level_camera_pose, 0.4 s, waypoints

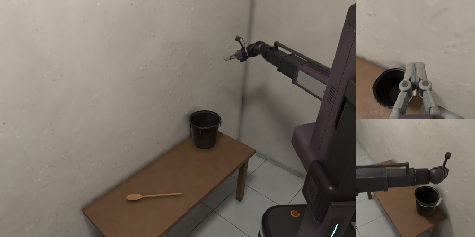R 256 648 1552, -87 41 28, 30 0 95, 0. Camera 1188, -2 56 83, 100 4 0
R564662638413541528530500595000

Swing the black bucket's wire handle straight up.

R564689638413540528530500595000
